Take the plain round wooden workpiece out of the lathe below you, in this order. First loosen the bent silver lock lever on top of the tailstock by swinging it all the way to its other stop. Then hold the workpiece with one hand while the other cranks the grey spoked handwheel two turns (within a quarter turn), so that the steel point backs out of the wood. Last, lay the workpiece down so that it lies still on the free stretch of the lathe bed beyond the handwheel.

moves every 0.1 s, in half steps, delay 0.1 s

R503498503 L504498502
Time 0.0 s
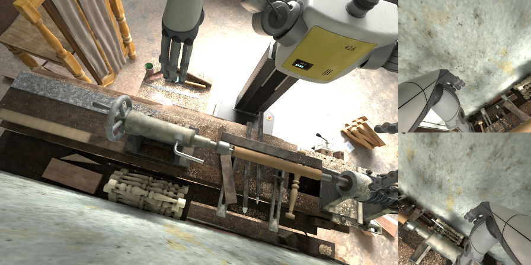C570 R502594327500600500475500403104t509490633i525612635m507613635r489613631e509566438 L596582268500600500525500597104t509510633i525388635m507387635r489387631e687563286

R503502503 L503502503
R504510502e496512496 L503510503e497514500
R504520502e496526496 L503522503e497526500
R504532502e496540496 L504534502e497538500
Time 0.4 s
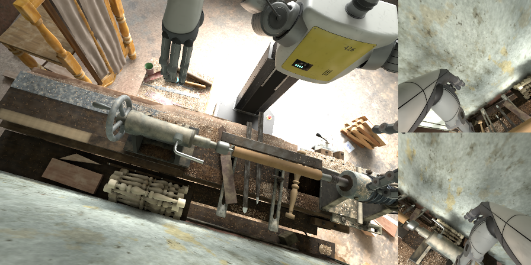C570 R502596327500600500475500403104t509490633i525612635m507613635r489613631e509567438 L596584268500600500525500597104t509510633i525388635m507387635r489387631e687564286

R503542503e497544497 L503542500e499544499
R503552503e499546499 L504552502e499550496
R503550503e499544499 L503550503e499550496
R504544502e497544497 L503544503e497546497
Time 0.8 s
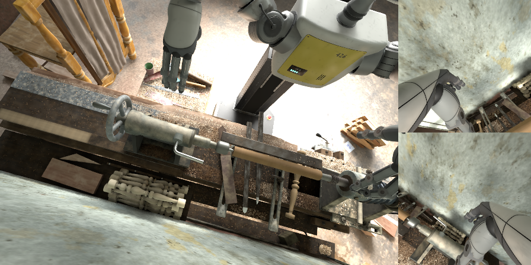C570 R502606327500600500475500403104t509490633i525612635m507613635r489613631e509576438 L596594268500600500525500597104t509510633i525388635m507387635r489387631e687572286

R504540502e497542497 L504540502e497544500
R503540503e496544496 L504542502e499544499
R503538503e496542496 L504538502e497542500
R503538500e496542496 L503538503e497542500
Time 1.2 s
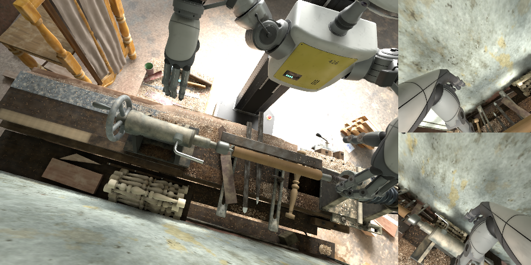C570 R502615327500600500475500403104t509490633i525612635m507613635r489613631e509585438 L596603268500600500525500597104t509510633i525388635m507387635r489387631e687582285

R503538500e497542494 L503538503e497542500
R503538503e497544497 L503540503e497544500
R503538503e497544497 L504540502e497544500
R503542503e497544497 L504544502e497546497
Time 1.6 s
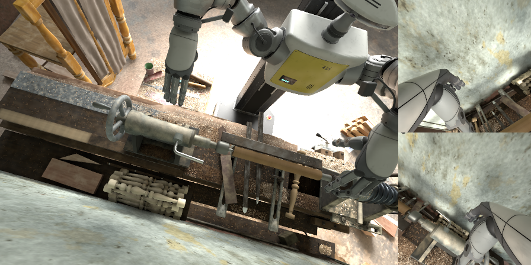C570 R502624327500600500475500403104t509490633i525612635m507613635r489613631e509593438 L596612268500600500525500597104t509510633i525388635m507387635r489387631e687590286

R504542502e497544497 L503542500e497544497
R504540502e497544497 L501540501e497544500
R503540503e496546496 L503540503e497544500
R503540503e496544496 L503540503e497544500
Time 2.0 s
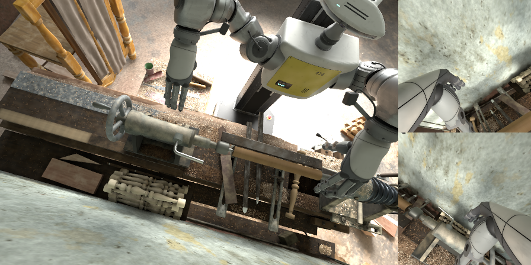C570 R502633327500600500475500403104t509490633i525612635m507613635r489613631e509602438 L596621268500600500525500597104t509510633i525388635m507387635r489387631e687599285

R501538501e496542496 L504538502e497544500
R503530500e496542493 L504532502e496540501
R504520502e496536493 L504520502e496530504
Re496520496 L503508503
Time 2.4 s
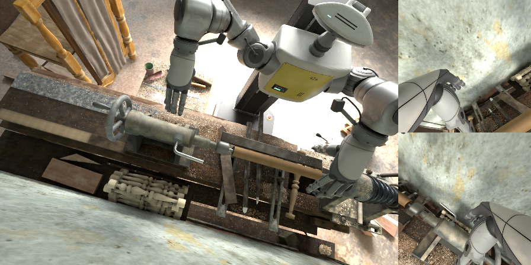C570 R502641327500600500475500403104t509490633i525612635m507613635r489613631e509611438 L596629268500600500525500597104t509510633i525388635m507387635r489387631e687608286

hold
hold
hold
L503500500
R503500500t500501500i500499500m500499500r500499500 Lt500499500i500501500m500501500r500501500
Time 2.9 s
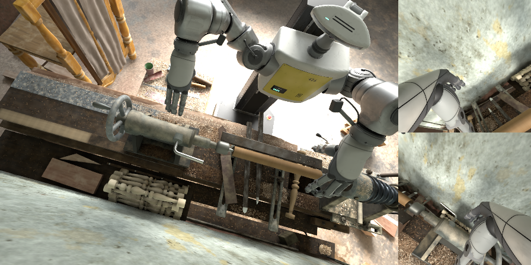C570 R502641327500600500475500403104t509490633i525612635m507613635r489613631e509614437 L596629268500600500525500597104t509510633i525388635m507387635r489387631e687610286

R504502493499500499500t501504501i500495501m500495500r500495500 L510506502504498504500t501495501i500505501m500505500r500505500
R506504483497500497500t501508500i500493500m500492500r500492500 L520516501511496509500t501492500i500508500m500508500r500508500e527506497
R511508471495500494500t502509500i500491500m500490500r500490500 L531528495519494512500t501491500i500509500m500510500r500510500e547506497
R513512461492498491500t502510500i500491500m500490500r500490500 L538536494525492515500t502491500i500509500m500510500r500510500e555516492
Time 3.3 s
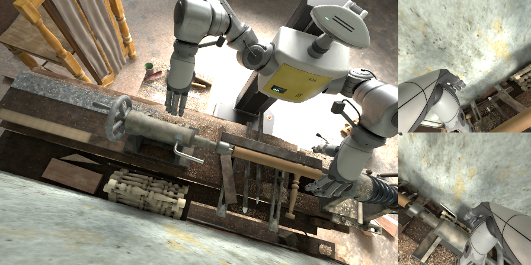C570 R502642325501600499475500403096t509495634i525607636m506608635r489608631e507614436 L597631268497600504524497597095t510505634i525394636m506392635r489392631e689611286

R514516454490498490500t502510500i500490500m500490500r500490500 L543542496526492516500t502490500i500509500m500511500r500510500
R515520448490498490500t502510500i500490500m500489500r500490500 L543546496528492518500t501495500i500505500m500505500r500505500
R515522445489500491500t502510500i500490500m500489500r500490500 L543548496529492517500t501495500i500504500m500505500r500505500
R515524448488500490500t502510500i500490500m500490500r500490500 L543548496529492517500t500498500i500501500m500501500r500504500
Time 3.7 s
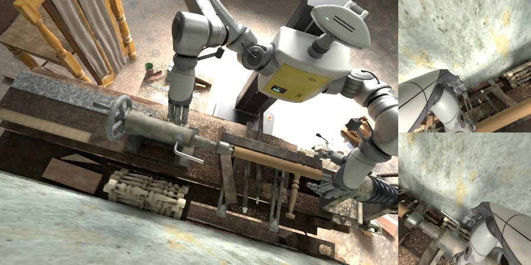C570 R505645315508599494476496403070t512508634i525594636m506594635r489594631e501618429 L604640268485597521520482596072t511493634i525405635m506405635r489404631e702616283

R516524450489498488500t500507500i500496500m500499500r500494500 L544550497529490517500t500489500i500506500m500503500
R516526450489498488500t500499500m500499500r500499500 L544554497529490519500t500498500i500502500e563566488
R515530448489500488500t500499500i500498500m500497500r500499500 L543556496529492519500t500495500i500503500m500503500e563570491
R515532448490500490500t500503500m500499500e439608429 L543558496529492517500t500503500i501500500m500501500
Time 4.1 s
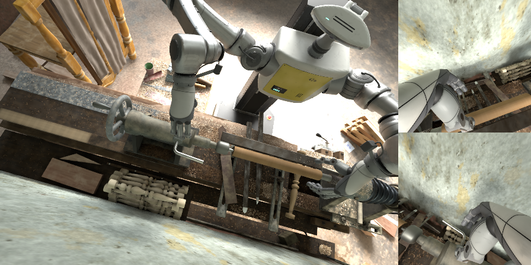C570 R509651302517597486476490403055t513515634i525586636m506587635r489586631e489632417 L613652268469586541517462591063t512487634i525409636m506408635r489408631e719632281

R512534451490498490500t501515498i500491499m500497499e453598432 L541560497529492517500i501500500
R516532452489498491500t500502500i500499500m500499500r500499500 L542562499528492518500i500499500
R514532457490500493500i500502500 L544562497528490518500i499500500
R514528462492500494500 L542560499528492515500
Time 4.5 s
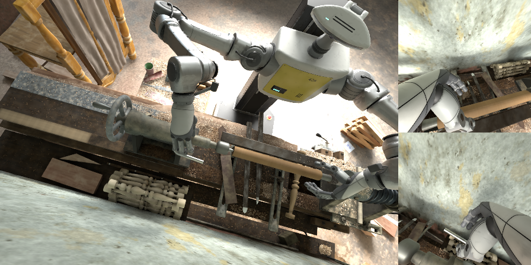C570 R511658292524595480476486404042t514524633i525580635m506584635r489585631e483646408 L620663267458573554517448584064t512489634i525409636m506409635r489408631e730641282

R511522471495500494500 L534552498524494514500
R506518480496500496500 L524542499517494509500
R505508490497500497500 L514522500508496506500
L507506502
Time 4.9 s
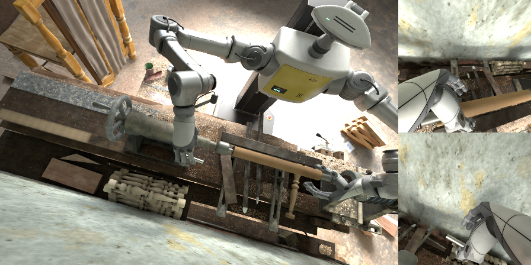C570 R513663285528593476475483405049t513518634i525584635m506584635r489584631e481653402 L626673267448558562519436575064t512489634i525409636m506409635r489408631e740650285

hold
R500498503
hold
hold
hold
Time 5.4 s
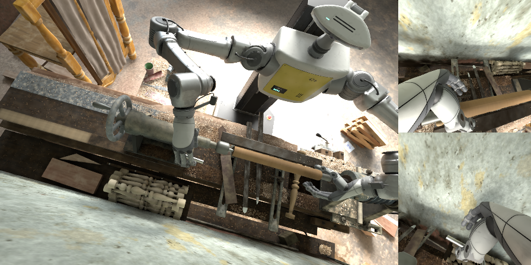C570 R513663284529593476475483405049t513518634i525584635m506584635r489584631e481654401 L627674267447557563519436574064t512489634i525409636m506409635r489408631e741651286

R503496506 L503498503
hold
hold
hold
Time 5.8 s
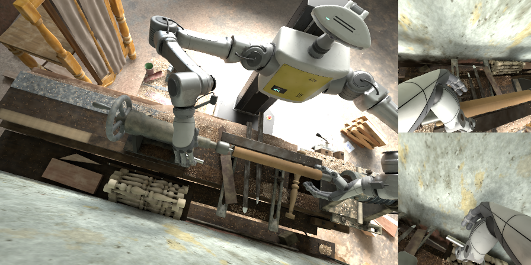C570 R513663285529593476475483405049t513518634i525584635m506584635r489584631e481654402 L627674267447557563519436574064t512489634i525409636m506409635r489408631e741651286

R506514497t500501500i500499500m500499500r500498500 L492512512
R512532492t501504500i500495500m500495500r500495500 L482526525
R517548489r500495500 L475538535
R519554488t501504500i500495500m500495500r500495500 L472540537
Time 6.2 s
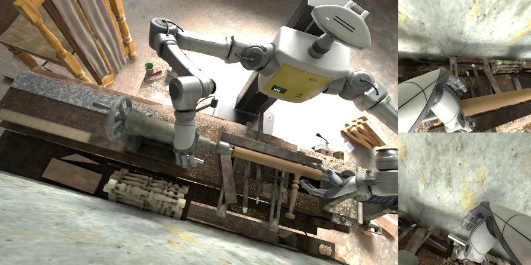C570 R515668284529593476475483405044t514521634i525581635m506581635r489581631e481655401 L624678270447557563519436574064t512489634i525409636m506409635r489408631e740652285

R517546489t501503500i500495500m500495500r500495500 L476534533
R513534493t500503500i500495500m500495500r500495500 L482524525
R510522496t500503500i500495500m500495500r500495500 L488518519
R509518497t500503500i500495500m500495500r500495500 L492514515
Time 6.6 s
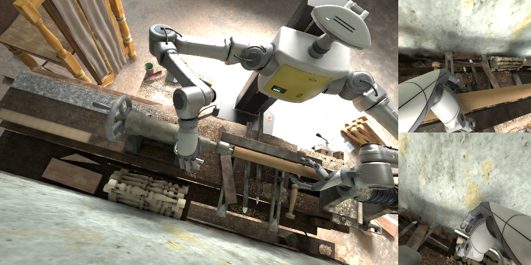C570 R517677281529593476475483405034t514525634i525574635m506574635r489575631e480661399 L619685276447557563519436574064t512489634i525409636m506409635r489408631e738655283

R509512497t501503500i500495500m500495500r500495500 L494512514
R507510499t501504500i500495500m500495500r500495500 L495508510
Ri500495500m500495500r500495500 L497504506
Rt501504500i500495500m500495500r500495500
